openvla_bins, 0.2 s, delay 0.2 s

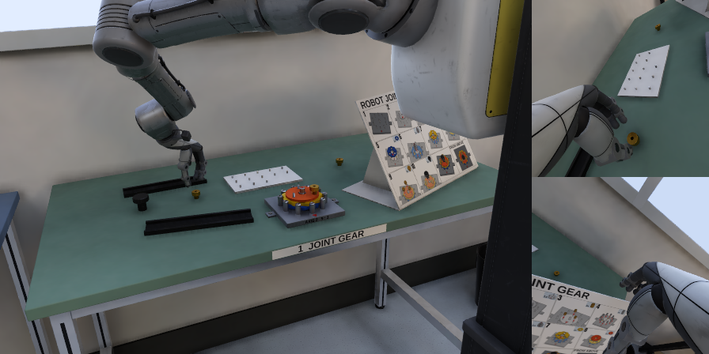R 508 -347 1230, 5 93 37, -35 -33 88, 104, tips 9 -10 133, 25 112 135, 7 113 135, -11 113 131. L -204 5 1238, 6 93 37, -41 36 -84, 35, tips 14 -25 134, 26 -76 135, 6 -76 135, -11 -43 71. Base. Camera 514, -5 -93 -37

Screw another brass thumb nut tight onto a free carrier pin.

128 128 128 128 128 128 255 128 128 128 128 128 128 128 128 128 128 128 128 129 131 129 128 128 128 82 128 126 128 128 129 128 128 130 128 128 128 128 128 128 128
